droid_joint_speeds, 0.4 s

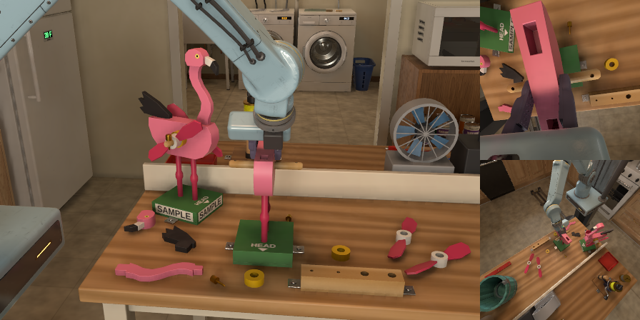R joints -9 41 19 97 17 41 80, 561 296 204, -1 50 -87, 100 0 0, 31. Torso joints 580. Base. Camera 596 -534 518, -11 92 -37, 99 11 -1

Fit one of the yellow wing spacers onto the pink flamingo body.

[0.00, -0.01, 0.00, -0.01, -0.01, 0.01, 0.00, 0.40, 0.000, 0.000, 0.000, 0.000]
